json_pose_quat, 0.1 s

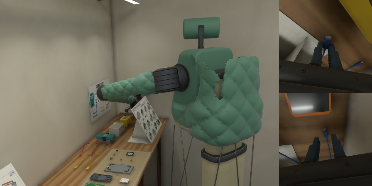R 976 -152 71, 2 -11 -99, 78 -63 8, 28. L 857 -50 43, -6 -20 -98, 96 -29 0, 15. Base. Camera -911 1048 791, 82 -52 -23, -54 -84 -3
{"right": {"position": [0.976, -0.152, 0.071], "rotation": [0.052, 0.902, 0.429, -0.013], "gripper": 0.028}, "left": {"position": [0.857, -0.050, 0.043], "rotation": [0.064, 0.797, 0.594, -0.084], "gripper": 0.015}, "base": [0.000, 0.000, 0.000]}

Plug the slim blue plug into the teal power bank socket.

{"right": {"position": [0.970, -0.161, 0.050], "rotation": [0.055, 0.887, 0.458, -0.009], "gripper": 0.024}, "left": {"position": [0.857, -0.049, 0.043], "gripper": 0.000}}
